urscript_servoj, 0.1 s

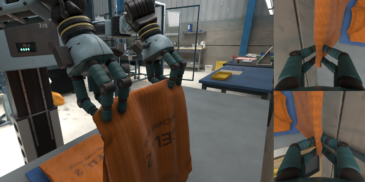R joints 87 15 -76 56 62 -77 40, 702 -109 368, 48 1 -88, 88 1 48, 2, tips 17 -11 129, 19 7 128, -19 9 129, -19 -7 128. L joints 91 15 -84 56 -112 74 -137, 700 106 368, 48 0 -88, -88 0 -48, 2, tips 19 10 128, 19 -8 128, -19 -11 129, -19 9 128. Torso joints 842. Base. Camera 900 -274 486, -61 73 -31, 77 64 -2
servoj([1.5111, 0.2652, -1.3250, 0.9805, 1.0747, -1.3358, 0.7001]) # right
rq_move(251) # right
set_thumb([0.017, -0.011, 0.129]) # right
set_index([0.019, 0.007, 0.128]) # right
set_middle([-0.019, 0.009, 0.129]) # right
set_ring([-0.019, -0.007, 0.128]) # right
servoj([1.5860, 0.2693, -1.4713, 0.9823, -1.9536, 1.2860, -2.3922]) # left
rq_move(251) # left
set_thumb([0.019, 0.010, 0.128]) # left
set_index([0.019, -0.008, 0.128]) # left
set_middle([-0.019, -0.011, 0.129]) # left
set_ring([-0.019, 0.009, 0.128]) # left
set_torso([0.842])
set_base([0.000, 0.000, 0.0000])

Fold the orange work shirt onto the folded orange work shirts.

servoj([1.4804, 0.2503, -1.3355, 0.9471, 1.0471, -1.2783, 0.6968]) # right
rq_move(255) # right
set_thumb([0.018, 0.014, 0.114]) # right
set_index([0.019, -0.027, 0.102]) # right
set_middle([-0.019, -0.027, 0.102]) # right
set_ring([-0.019, 0.027, 0.102]) # right
servoj([1.5558, 0.2549, -1.4880, 0.9511, -1.9808, 1.2303, -2.3911]) # left
rq_move(255) # left
set_thumb([0.019, -0.013, 0.114]) # left
set_index([0.019, 0.025, 0.103]) # left
set_middle([-0.019, 0.026, 0.102]) # left
set_ring([-0.019, -0.025, 0.103]) # left
